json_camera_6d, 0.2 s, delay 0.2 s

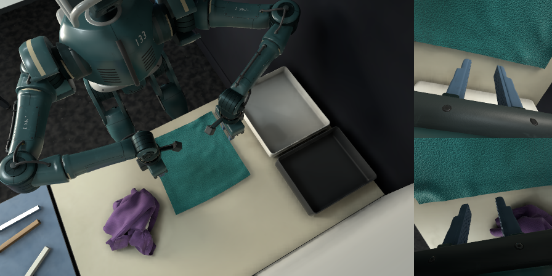R -165 101 1010, 3 40 92, 51 78 -36, 38. L 74 -21 1055, 2 40 92, -47 -81 36, 35. Base. Camera 1807, -2 -40 -92
{"right": {"position": [-0.165, 0.101, 1.010], "rotation": [0.862, -0.474, 0.180, 0.506, 0.785, -0.357], "gripper": 0.038}, "left": {"position": [0.074, -0.021, 1.055], "rotation": [-0.883, 0.437, -0.171, -0.469, -0.806, 0.362], "gripper": 0.035}, "base": [0.000, 0.000, 0.000]}

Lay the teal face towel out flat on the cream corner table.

{"right": {"position": [-0.163, 0.106, 1.009], "rotation": [0.881, -0.443, 0.166, 0.472, 0.802, -0.365], "gripper": 0.038}, "left": {"position": [0.076, -0.017, 1.053], "rotation": [-0.884, 0.438, -0.166, -0.467, -0.804, 0.367], "gripper": 0.035}, "base": [0.000, 0.000, 0.000]}
